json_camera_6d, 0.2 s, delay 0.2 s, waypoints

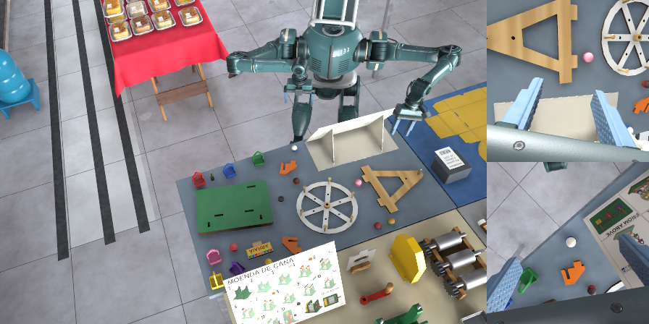R 262 -286 1921, 9 60 79, 98 9 -18, 110. L 660 -127 1728, -17 80 58, -98 -7 -20, 55. Base. Camera 1631, -9 -60 -79
{"right": {"position": [0.262, -0.286, 1.921], "rotation": [0.177, -0.792, 0.584, 0.980, 0.087, -0.179], "gripper": 0.110}, "left": {"position": [0.660, -0.127, 1.728], "rotation": [0.119, 0.598, -0.793, -0.978, -0.070, -0.199], "gripper": 0.055}, "base": [0.000, 0.000, 0.000]}

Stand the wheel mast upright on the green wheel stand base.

{"right": {"position": [0.262, -0.286, 1.921], "rotation": [0.177, -0.792, 0.584, 0.980, 0.087, -0.179], "gripper": 0.110}, "left": {"position": [0.677, -0.071, 1.785], "rotation": [0.596, 0.638, -0.487, -0.782, 0.325, -0.532], "gripper": 0.055}, "base": [0.000, 0.000, 0.000]}
